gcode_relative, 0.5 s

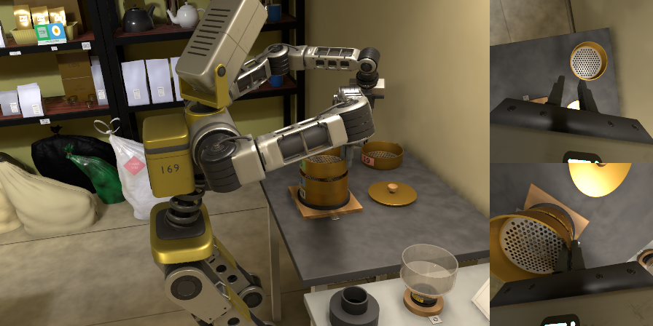R 449 36 954, 0 -1 -100, 68 -73 1, 4. L 598 240 1035, 17 37 -91, 91 -42 0, 26. Base. Camera -48 -1076 1566, 15 88 -45, 98 -20 -6

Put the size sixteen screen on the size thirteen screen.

T1 G91 G1 X-1.0 Y-1.2 Z-20.3 A0.8 B0.1 C0.1 S0.4
